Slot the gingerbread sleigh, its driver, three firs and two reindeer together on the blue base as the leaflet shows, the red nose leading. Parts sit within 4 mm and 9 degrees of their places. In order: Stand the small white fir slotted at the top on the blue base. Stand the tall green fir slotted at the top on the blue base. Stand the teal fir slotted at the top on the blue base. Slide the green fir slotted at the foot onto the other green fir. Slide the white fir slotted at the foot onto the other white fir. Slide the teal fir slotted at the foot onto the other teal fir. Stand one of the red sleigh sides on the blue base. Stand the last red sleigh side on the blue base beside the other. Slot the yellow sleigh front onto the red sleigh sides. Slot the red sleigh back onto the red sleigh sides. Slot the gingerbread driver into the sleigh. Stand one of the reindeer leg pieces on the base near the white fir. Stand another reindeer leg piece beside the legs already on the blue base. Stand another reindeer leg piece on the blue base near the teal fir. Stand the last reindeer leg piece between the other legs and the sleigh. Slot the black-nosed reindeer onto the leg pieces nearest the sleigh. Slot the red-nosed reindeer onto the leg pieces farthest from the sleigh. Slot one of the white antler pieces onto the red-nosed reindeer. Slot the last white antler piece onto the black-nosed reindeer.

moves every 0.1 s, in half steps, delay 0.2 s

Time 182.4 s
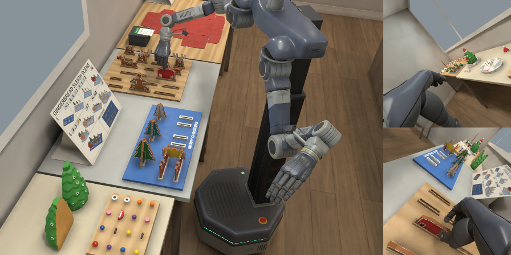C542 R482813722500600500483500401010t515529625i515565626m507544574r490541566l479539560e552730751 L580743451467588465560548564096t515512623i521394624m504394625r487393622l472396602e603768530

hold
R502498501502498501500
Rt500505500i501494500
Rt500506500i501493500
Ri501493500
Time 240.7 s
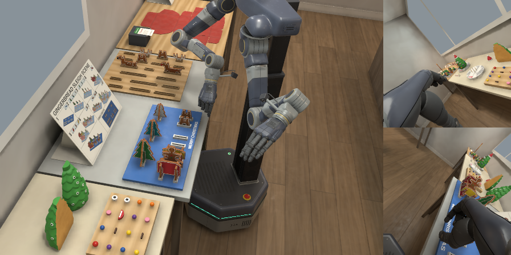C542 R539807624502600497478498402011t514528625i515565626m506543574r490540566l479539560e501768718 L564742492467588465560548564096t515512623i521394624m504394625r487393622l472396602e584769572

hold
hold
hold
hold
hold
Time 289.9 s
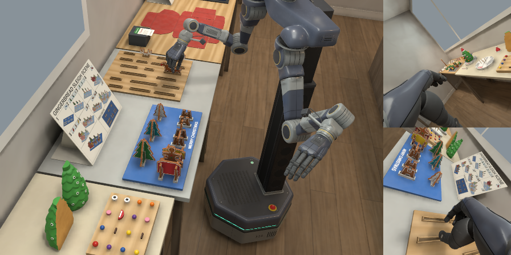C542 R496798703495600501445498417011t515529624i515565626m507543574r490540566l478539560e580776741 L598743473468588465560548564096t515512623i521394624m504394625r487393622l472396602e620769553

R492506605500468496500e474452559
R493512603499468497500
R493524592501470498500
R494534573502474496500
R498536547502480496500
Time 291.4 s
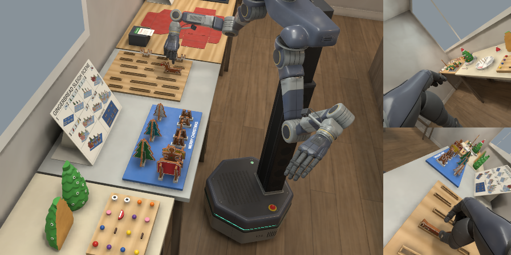C542 R493813737500600500483500401011t515529624i515565626m507543574r490540566l478539560e569764755 L598743474468588465560548564096t515512623i521394624m504394625r487393622l472396602e620769553

R502552501e499506493
R502538501
R502520501
hold
hold
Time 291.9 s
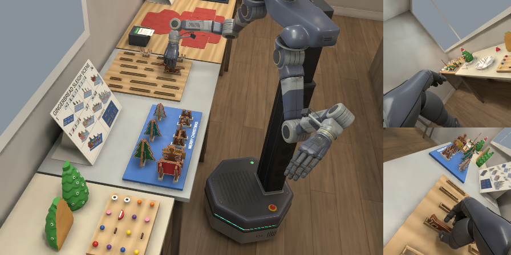C542 R493823737500600500483500401011t515529624i515565626m507543574r490540566l478539560e568765752 L598743474468588465560548564096t515512623i521394624m504394625r487393622l472396602e620769553

Rt500505500i500493500
hold
Rt500505500i501493500
Rt500505500i501492500
Rt500504500i501493500
Rt500504500i501493499
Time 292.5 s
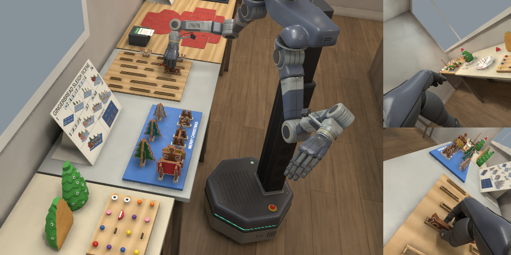C542 R493823737500600500483500401002t515533624i516558626m507543574r490540566l478539560e568765752 L598743474468588465560548564096t515512623i521394624m504394625r487393622l472396602e620769553

R502496501t500501500
R502488501t500505498i501492497m500500498r500500499l501500499
R501476503i501493498m500500497r500500497l501500497
R501460503t501507498
R502452501m500500497r500500497
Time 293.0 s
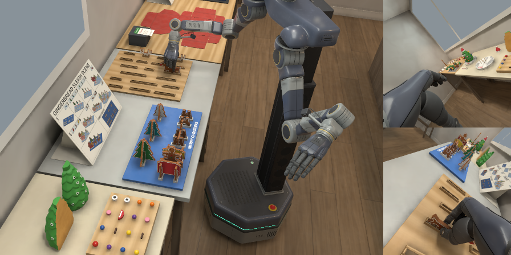C542 R493822737500600500483500401000t515535625i516553626m507543573r490540566l479539559e569765753 L598743474468588465560548564096t515512623i521394624m504394625r487393622l472396602e620769553

R502454501t501506499i501493498m500500497r500501498l500501498
R500464500
R500480500
hold
R502498501
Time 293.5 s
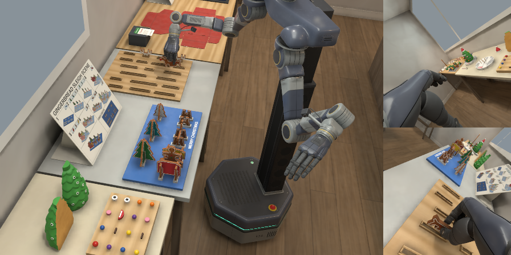C542 R493811737500600500483500401000t514535625i516553626m507543569r490541562l479540556e569763755 L598743474468588465560548564096t515512623i521394624m504394625r487393622l472396602e620769553

hold
R503496499
R503486497499506502500
R503476493499512502500e516502504
R507464477501518503500
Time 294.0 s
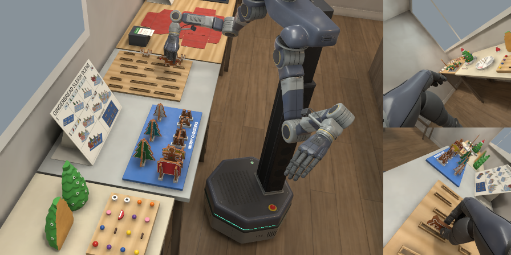C542 R493810737500600500482500402000t514535625i516553626m507543569r490541562l479540555e570764755 L598743474468588465560548564096t515512623i521394624m504394625r487393622l472396602e620769553

R511458457501524503500
R511464440500530504500
R514474428500532504500
R514484422499534502500
R514490422499534502500t502507498i501495498r500501499e531534456
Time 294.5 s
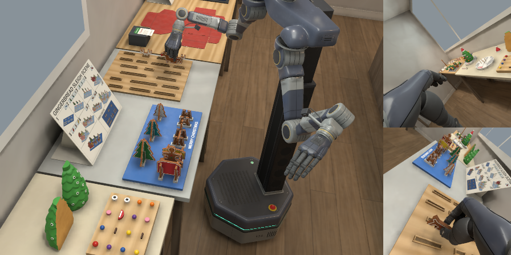C542 R495801726497600501462500408000t514535625i516553626m507543569r490541562l479540555e578770750 L598742474468588465560548564096t515512623i521394624m504394625r487393622l472396602e620769553

R514492422501532503500
R514494422500532504500
R515498420500532504500
R515500420501532503500
R514500422503534503500
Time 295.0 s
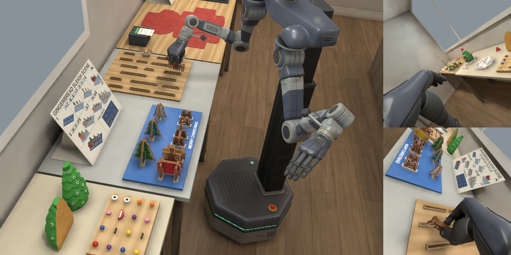C542 R499799704495600503435499424000t515534625i517551625m507543569r490542561l479540555e585780734 L598743474468588465560548564096t515512623i521394624m504394625r487393622l472396602e620769553

R514500422503534503500e521522422
R514498424503532503500e512510455
R514498424504532502500e499504482
R514498424502534501500e488504482
R514500424501534503500e497510445
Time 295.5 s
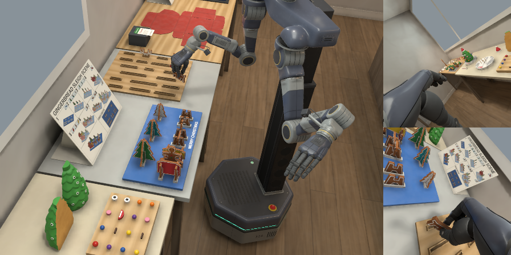C542 R502799682494600507415498447000t515534625i517551625m507543569r490542561l479540555e589785719 L598743473468588465560548564096t515512623i521394624m504394625r487393622l472396602e620769553

R514500424503532503500
R514500424504532502500
R516500422504534502500
R516500424506534502500
R513500425506532502500
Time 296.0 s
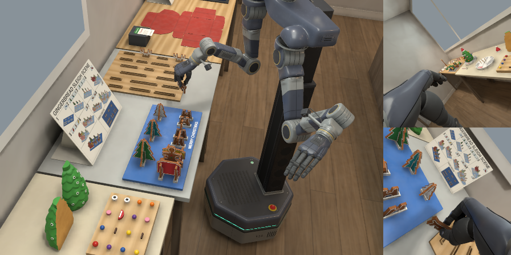C542 R505799660496599510403498476000t515534625i517551625m507543569r490542561l479540555e595785690 L598743473468588465560548564096t515512623i521394624m504394625r487393622l472396602e620769553

R511500425504532502500
R511504425504534502500e510464422
R513508425504532502500
R513512432504530502500
R511518442504528502500
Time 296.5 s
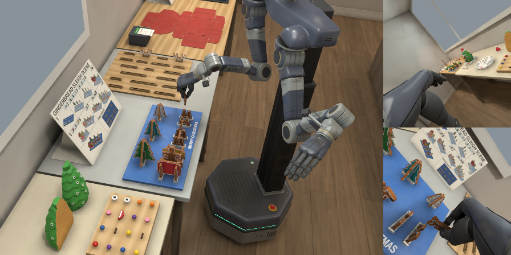C542 R509800639499599515400498507000t515534625i517551625m507543569r490542561l479540555e599775666 L598743473468588465560548564096t515512623i521394624m504394625r487393622l472396602e620769553

R506522464501520503500
R504520484499512502500
R503512497500506500500
hold
hold
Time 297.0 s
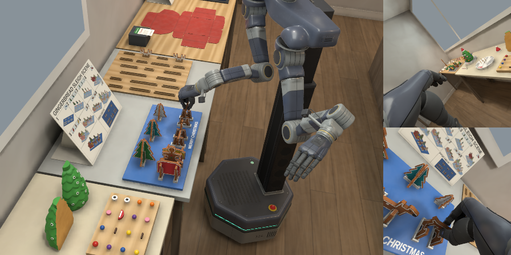C542 R511805627501598518403496526000t515534625i517551625m507543569r490542561l479540555e598770658 L598743473468588465560548564096t515512623i521394624m504394625r487393622l472396602e620769553

R501498503
R498502504499500497500
R498508506498500495500
R498510506498502495500
R498510506498502495500
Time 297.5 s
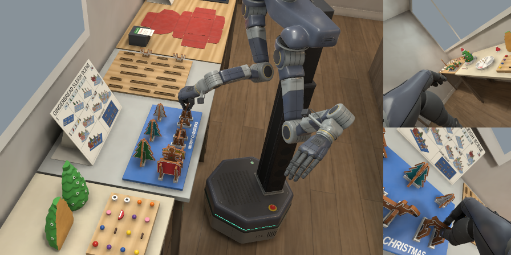C542 R511806627503598517403498526000t515534625i517551625m507543569r490542561l479540555e598770658 L598743473468588465560548564096t515512623i521394624m504394625r487393622l472396602e620769553

R500516504500500496500
R501524503
R501528503
R501528503
R501528503e495510511
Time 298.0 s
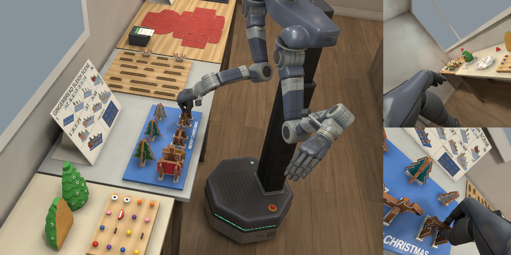C542 R510812628506598517404501527000t515534625i517551625m507543569r490542561l479540555e597770658 L598743473468588465560548564096t515512623i521394624m504394625r487393622l472396602e620769553

R503526503e495510511
R503516503
hold
hold
hold
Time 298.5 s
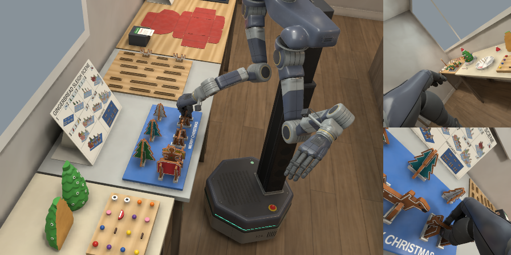C542 R510817628506598517404501526000t515534625i517551625m507543569r490542561l479540555e596772660 L598743473468588465560548564096t515512623i521394624m504394625r487393622l472396602e620769553

Rt500504499i500498500
Rt500501500i500501500
Rt500498500i500501500
Rt500497500i500502500
Rt500496500i499503501
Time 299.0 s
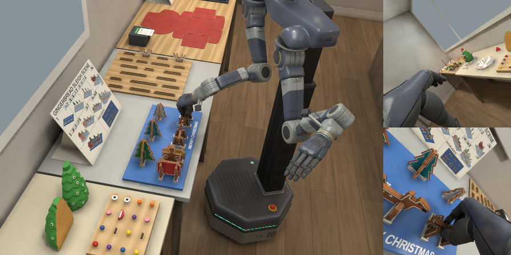C542 R510817628506598517404501526000t515533625i517553626m507543569r490542561l479540555e596772660 L598743473468588465560548564096t515512623i521394624m504394625r487393622l472396602e620769553

Rt500493500i498510501m500500501r500500501l500500501
Rt500493500i498512500m500500503r500499503l500500502
Rt501497499i499510499m500500504r500498503
Rt500502499m500500504r500499503l500500502
Ri500502499r500500502
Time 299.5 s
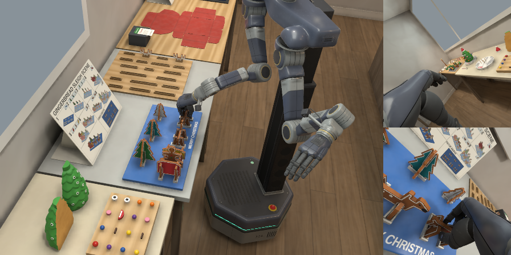C542 R510817628506598517404501526013t515525625i515563627m507543571r490541563l478540557e596772660 L598743473468588465560548564096t515512623i521394624m504394625r487393622l472396602e620769553

Ri500499499r500500502l500500501
Rt500501500
R501490503
R501474503l501499501
R502452501
R501430503500498500500
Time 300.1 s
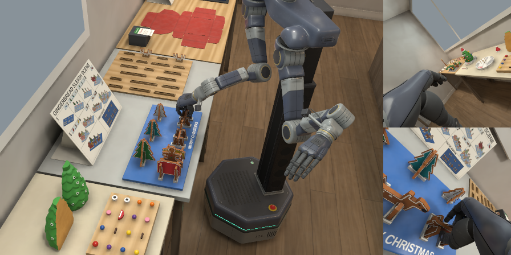C542 R510816628506598517404501527010t515529624i515565625m507543574r490540566l478540558e597771659 L598743473468588465560548564096t515512623i521394624m504394625r487393622l472396602e620769553

R498426525498490499500
R496444563497478501500e510522534
R495466593497470501500e507542563
R494482605496466500500e503546577
R491492607496466500500e496544585
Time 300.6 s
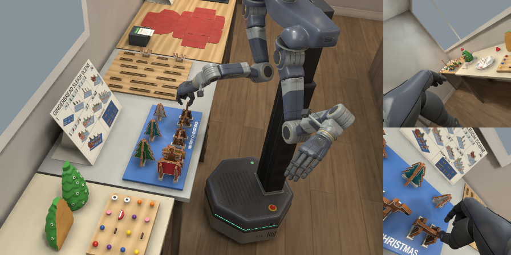C542 R509800636503599516401501515010t515529624i515565625m507543574r490540566l479539559e599774664 L598743473468588465560548564096t515512623i521394624m504394625r487393622l472396602e620769553

R491496607497468501500e487542596
R492498594498472499500e483534595
R495498571498476499500e483524579
R496500557498482499500e483516575
R499500551498484499500e486512566
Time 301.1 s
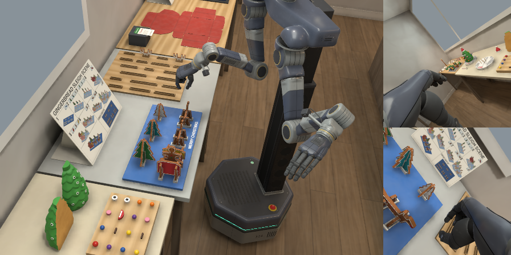C542 R507798663499599513401501486010t515529624i515565625m507543574r490540566l479539559e596784689 L598743473468588465560548564096t515512623i521394624m504394625r487393622l472396602e620769553

R496500557498482499500e503504529
R497500572496478498500e519496486
R496500585496476498500
R493500597498472499500
R490500604498468499500
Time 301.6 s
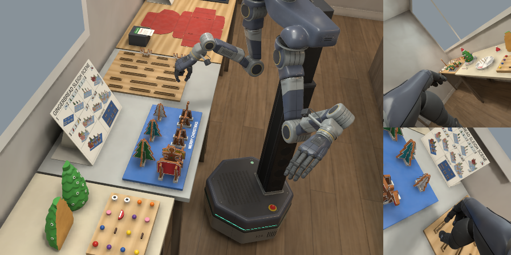C542 R505798679497599510405501468010t515529624i515565625m507543574r490540566l479539559e596785694 L598743473468588465560548564096t515512623i521394624m504394625r487393622l472396602e620769553

R491502608496468498500
R491500608496468498500
R492500605496466498500
R492500605496466498500e465488602
R492500605497466497500
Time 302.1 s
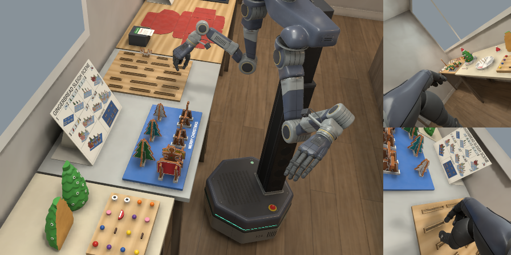C542 R503798707496600507419501442010t515529624i515565625m507543574r490540566l479539559e587786710 L598743474468588465560548564096t515512623i521394624m504394625r487393622l472396602e620769553

R493500607497468497500
R492498605496468498500
R490500604496468498500
R490502604499466497500
R492506605499466497500
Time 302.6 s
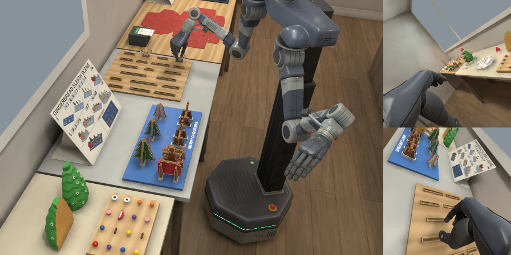C542 R500798736496600503441500419010t515529624i515565625m507543574r490540566l479539559e578778737 L598743474468588465560548564096t515512623i521394624m504394625r487393622l472396602e620769553

R493516603499468497500
R492524600499468497500e458436565
R493538588499470497500
R495550571499472497500
R498548542501478498500
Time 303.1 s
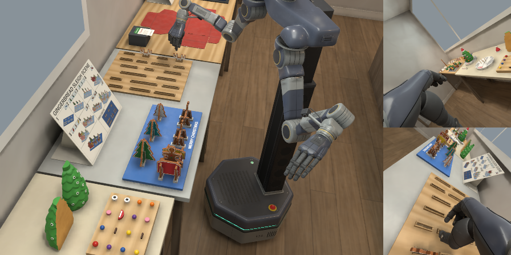C542 R497802763499600500469500405010t515529624i515565625m507543574r490540566l479539559e567762755 L598742474468588465560548564096t515512623i521394624m504394625r487393622l472396602e620768553

R501538520501486498500
R504524506501492498500
hold
hold
hold
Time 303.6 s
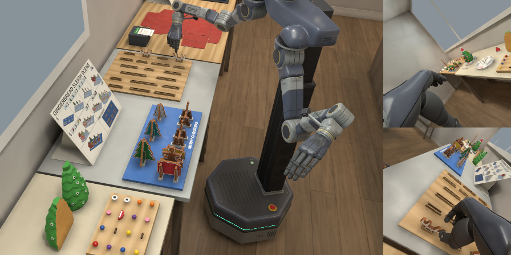C542 R497812771501600500484500401010t515529624i515565625m507543574r490540566l479539559e559756757 L598743474468588465560548564096t515512623i521394624m504394625r487393622l472396602e620769553

R503512499
R503524499
R503536499501500503500
R502544501
R502540501500500500500
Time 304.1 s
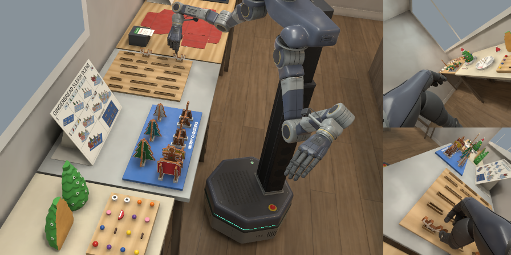C542 R497816771500600500483500401010t515529624i515565625m507543574r490540566l479539559e559757756 L598743474468588465560548564096t515512623i521394624m504394625r487393622l472396602e620769553

R502528501
R502514501
hold
hold
Rt500504500i500496500
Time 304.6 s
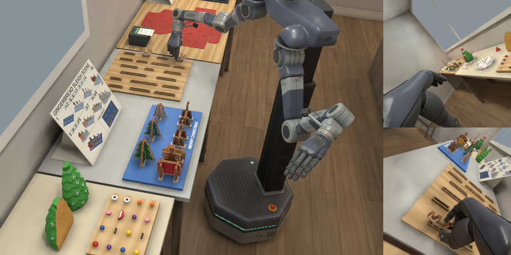C542 R497824771500600500483500401010t515529624i515565625m507543574r490540566l479539559e557757755 L598742474468588465560548564096t515512623i521394624m504394625r487393622l472396602e620769553

Rt500505500
Ri500496500
Rt500504500i500495500
Rt500504500
Rt500504500i501495500
Rt500504500i501495500
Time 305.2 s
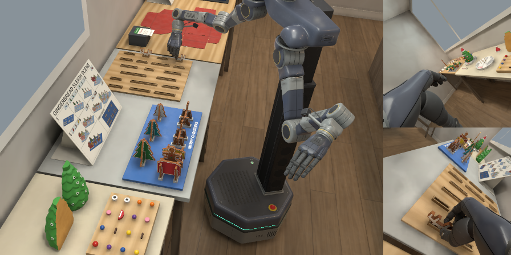C542 R497824771500600500483500401002t515534624i516559626m507543574r490540566l479539559e557757755 L598743474468588465560548564096t515512623i521394624m504394625r487393622l472396602e620769553

Rt500504500i501495500
Rt500502499i500498499
Rt500504498i500496498m500500498r500501498l500500499
R502498501m500500497r500500497l500500498
R502490501t501506499i501494499l500500497
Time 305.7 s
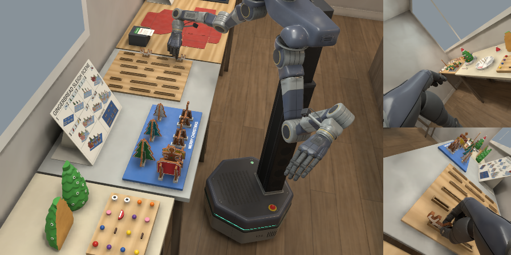C542 R497824771500600500483500401000t515537625i516556626m507543574r490540566l479539559e557757755 L598743474468588465560548564096t515512623i521394624m504394625r487393622l472396602e620769553

R502478501m500500497r500500497
R502462501l500501498
R502452501
R500452500
R500462500i501494498m500500499r500501499
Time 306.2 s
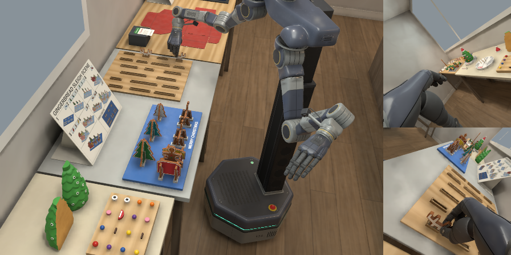C542 R497816771500600500483500401000t515537625i516556626m507543569r490540562l479540556e559758756 L598742474468588465560548564096t515512623i521394624m504394625r487393622l472396602e620769553

R502478501
hold
hold
hold
R502484496e508496507
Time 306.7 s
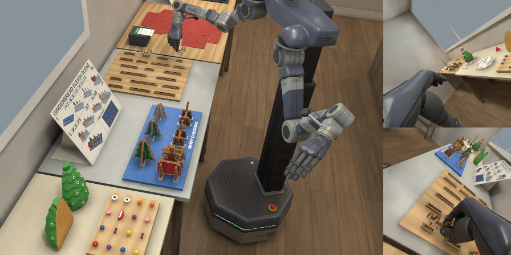C542 R497811771500600500483500401000t515537625i516555626m507543569r490541561l478540555e560757757 L598743474468588465560548564096t515512623i521394624m504394625r487393622l472396602e620769553

R503464493
R505444478
R506434459498502499500
R509438435
R510448416e529522492
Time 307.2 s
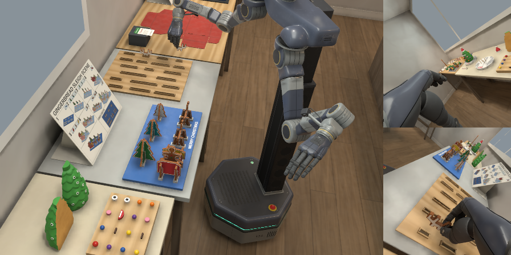C542 R497800766500600500483500401000t515537625i516555626m507543569r490541561l478540555e563758757 L598742474468588465560548564096t515512623i521394624m504394625r487393622l472396602e620769553

R511462403498502499500e536512502
R511474399e535506505
R512484397e523514492
R512490395496500498500e512526477
R511494394e506530470
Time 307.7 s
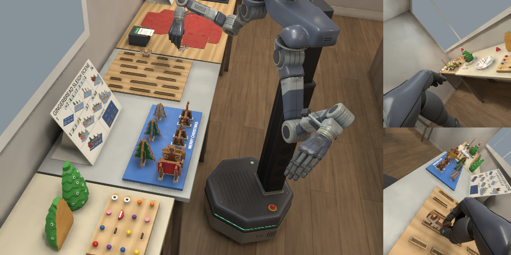C542 R500791740501600500482500402000t515537625i516555626m507543569r490541561l478540555e571763756 L598742474468588465560548564096t515512623i521394624m504394625r487393622l472396602e620769553

R511496394e502530468
R512498395498502499500e500528468
R512500397e498526467
R512500397e494522467
R512500397496500500500e491520468
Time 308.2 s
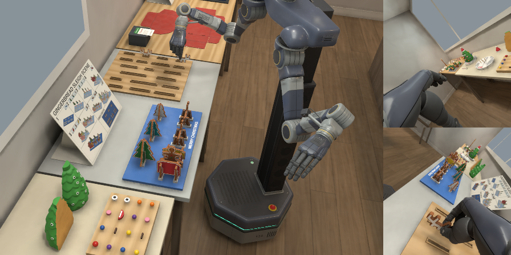C542 R502790711502600498481499402000t515537625i516555626m507543569r490541561l478540555e571770747 L598743474468588465560548564096t515512623i521394624m504394625r487393622l472396602e620769553

R512500397e489518469
R512498397498502499500e482514471
R512498397e477510471
R512500397
R512500397497500501500
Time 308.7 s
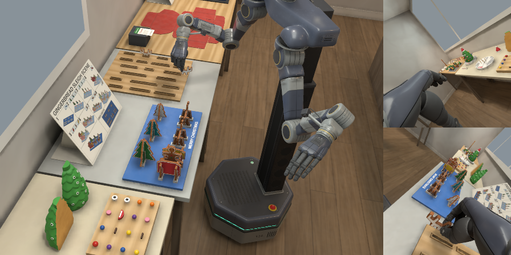C542 R505790682502600497480498402000t515537625i516555626m507543569r490541561l478540555e567775739 L598743473468588465560548564096t515512623i521394624m504394625r487393622l472396602e620769553

R512500397496502500500
R513502398
R513504399
R510510407
R509518419
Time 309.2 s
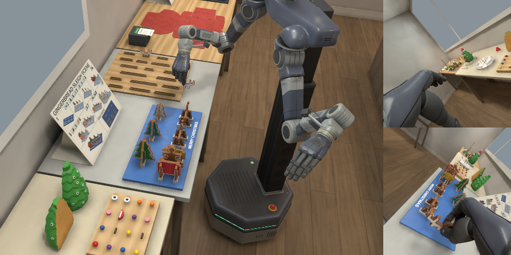C542 R508791653503600496479496402000t515537625i516555626m507543569r490541561l478540555e557775731 L598743473468588465560548564096t515512623i521394624m504394625r487393622l472396602e620769553

R507524447498502499500
R505526472
R501516492497500501500
hold
hold
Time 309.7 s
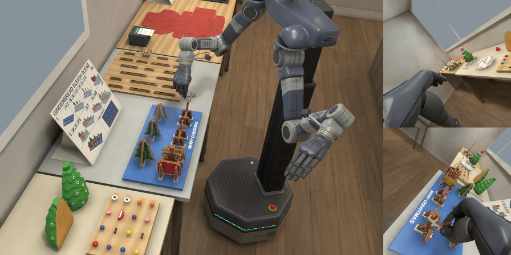C542 R509796639503600495479496402000t515537625i516555626m507543569r490541561l478540555e554776725 L598743473468588465560548564096t515512623i521394624m504394625r487393622l472396602e620769553

hold
hold
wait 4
R501506503
R503514503
R503522503
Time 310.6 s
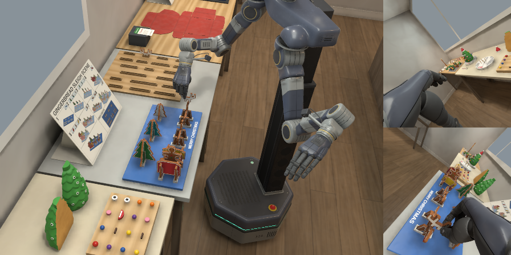C542 R509797640503600495479495402000t515537625i516555626m507543569r490541561l478540555e554776725 L598743473468588465560548564096t515512623i521394624m504394625r487393622l472396602e620769553

R501528503
R501530503
R501528503
R501516503
hold
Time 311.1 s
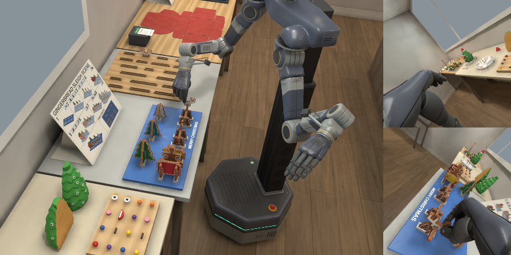C542 R509804640503600495479495402000t515537625i516555626m507543569r490541561l478540555e558778724 L598743473468588465560548564096t515512623i521394624m504394625r487393622l472396602e620769553

hold
Rt501504499i501496499
Rt500501500i500499500
Rt500499500i500501500
Rt500498500i500502500
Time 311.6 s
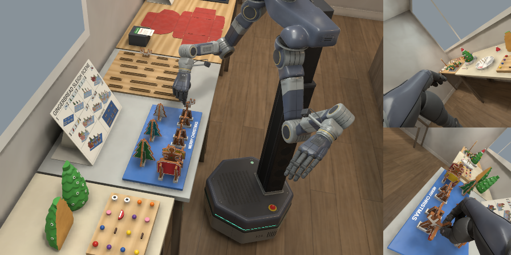C542 R509805640503600495479495402000t515537625i516556626m507543569r490541561l478540555e559778724 L598743473468588465560548564096t515512623i521394624m504394625r487393622l472396602e620769553

Rt500497500i500503500
Rt500496500i499504500
Rt500493499i499508499m500500503r500500502l500500502
Rm500500502
Rt500496500m499501503
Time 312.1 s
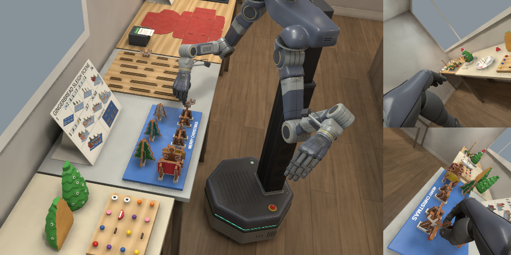C542 R509805640503600495479495402006t515531624i516562626m507543570r490541562l478540556e559778724 L598743473468588465560548564096t515512623i521394624m504394625r487393622l472396602e620769553

Ri499502500m499500502r500500502l500500502
R502496501
R502484501m500500502r500500502
R501470503i500499500m500500502l500499501
R503452503r500499501
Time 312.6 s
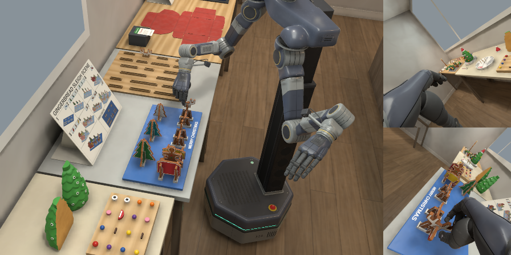C542 R509804640503600495479495402011t515528625i515565625m506543573r490541564l478540559e558778724 L598743473468588465560548564096t515512623i521394624m504394625r487393622l472396602e620769553

R504438502r500499501
R501444503l501500500e462480508
R501462503
R501480503
hold
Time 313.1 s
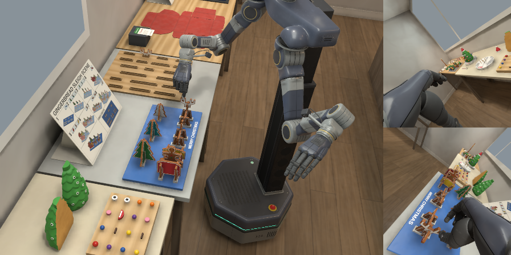C542 R509791640503600495479495402011t515528625i515565625m506543574r490540566l479539559e550774725 L598743473468588465560548564096t515512623i521394624m504394625r487393622l472396602e620769553

hold
hold
B503498500
B510491500
B521481500
B531471500
